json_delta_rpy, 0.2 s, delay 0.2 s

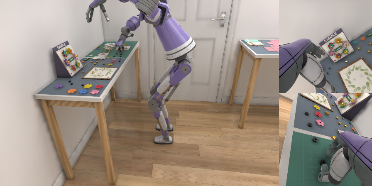R 418 -166 809, 2 3 -100, 50 86 4, 13, tips 17 28 107, 18 67 108, 6 44 74, -10 40 66. L 399 325 1180, 0 0 -100, -100 0 0, 96, tips 15 12 123, 21 -106 124, 4 -106 125, -13 -107 122. Base. Camera -70 1551 1346, 17 -86 -48, -99 -16 -5

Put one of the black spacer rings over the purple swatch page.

{"right": {"position": {"x": 0.2, "y": 0.1, "z": -0.7}}}
